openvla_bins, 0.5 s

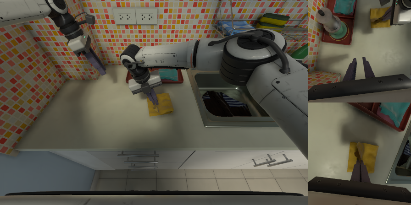R 7 -1 561, 31 57 76, 94 -30 -15, 2. L -255 -159 548, 24 57 79, 27 74 -62, 24. Base. Head 0 50. Camera 470, 0 -64 -77

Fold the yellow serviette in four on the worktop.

128 129 129 129 129 127 6 128 128 128 128 128 128 48 128 128 128 128 128
